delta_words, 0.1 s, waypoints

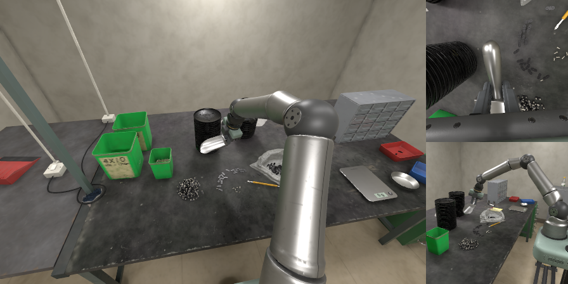R 71 557 688, -15 95 27, 38 31 -87, 17. Base. Camera 789, 0 64 77, 100 0 0

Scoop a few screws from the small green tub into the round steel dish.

R right 1 near 1 tipaway 0 close 17 B500542501
